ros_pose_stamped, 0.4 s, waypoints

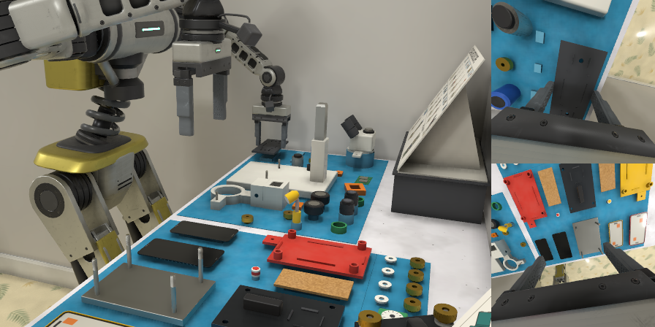R 380 -300 1037, 0 0 -100, 0 -100 0, 110. L 238 484 792, 0 0 -100, -100 -1 0, 71. Base. Camera 723 -1022 1211, -34 89 -30, 93 36 1
right_pose: {position: {x: 0.3801, y: -0.2998, z: 1.0369}, orientation: {x: 1.000, y: 0.000, z: 0.000, w: 0.000}}
right_gripper: {position: 0.1100}
left_pose: {position: {x: 0.2377, y: 0.4842, z: 0.7919}, orientation: {x: -0.710, y: 0.704, z: 0.002, w: 0.001}}
left_gripper: {position: 0.0712}
base: {forward: 0.0000, left: 0.0000, turn_left: 0.000}

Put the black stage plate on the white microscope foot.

right_pose: {position: {x: 0.3803, y: -0.2999, z: 1.0368}, orientation: {x: 1.000, y: 0.000, z: 0.000, w: 0.000}}
left_pose: {position: {x: 0.2693, y: 0.3971, z: 0.8327}, orientation: {x: -0.713, y: 0.702, z: 0.002, w: 0.001}}
left_gripper: {position: 0.0640}
base: {forward: 0.0002, left: -0.0003, turn_left: 0.000}
